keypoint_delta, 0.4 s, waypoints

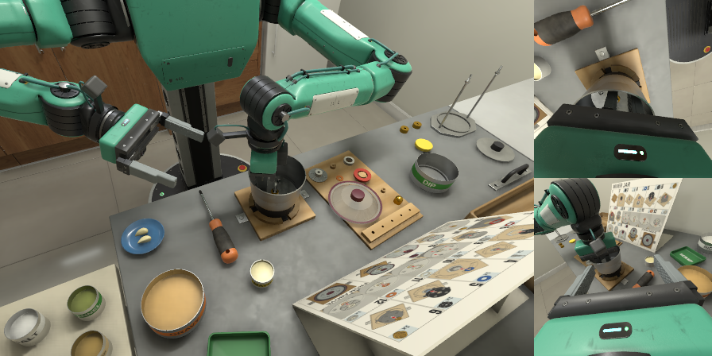R -126 368 381, 94 26 -23, -23 0 -97, 110. L 18 488 425, 1 100 0, 3 0 100, 18. Base. Camera 550, 4 74 67, 100 -6 0

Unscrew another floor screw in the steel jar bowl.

R500500500 L501494499499501496500501505 B500500500
